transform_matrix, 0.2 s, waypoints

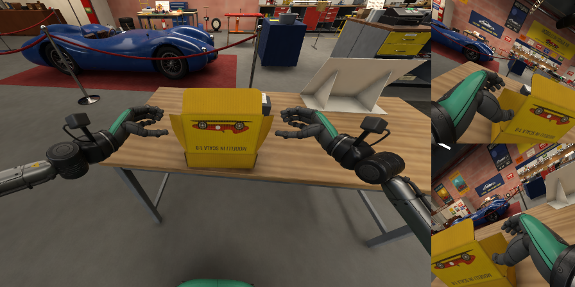R 527 -183 994, 44 83 -34, 90 -38 23, 62, tips 15 8 124, 21 85 125, 4 85 125, -13 85 122, -28 88 110. L 523 176 995, 43 -83 -35, -90 -36 -24, 62, tips 15 -8 124, 21 -85 125, 4 -85 125, -13 -86 121, -28 -88 110. Base. Head 2 35. Camera 155 2 1270, 71 2 -70, 3 -100 0
right matrix: -0.067 0.897 0.437 0.527 0.403 -0.377 0.834 -0.183 0.913 0.232 -0.336 0.994; gripper: 0.062; thumb: 0.015 0.008 0.124; index: 0.021 0.085 0.125; middle: 0.004 0.085 0.125; ring: -0.013 0.085 0.122; little: -0.028 0.088 0.110
left matrix: -0.069 -0.900 0.430 0.523 -0.421 -0.364 -0.831 0.176 0.905 -0.238 -0.354 0.995; gripper: 0.062; thumb: 0.015 -0.008 0.124; index: 0.021 -0.085 0.125; middle: 0.004 -0.085 0.125; ring: -0.013 -0.086 0.121; little: -0.028 -0.088 0.110
base: 0.000 0.000 0.000
head: 0.030 0.619

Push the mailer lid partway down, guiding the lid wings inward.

right matrix: -0.053 0.884 0.465 0.525 0.350 -0.420 0.837 -0.181 0.935 0.207 -0.287 0.991; ring: -0.013 0.086 0.122
left matrix: -0.046 -0.886 0.461 0.522 -0.361 -0.415 -0.835 0.175 0.931 -0.205 -0.301 0.992
head: 0.033 0.620
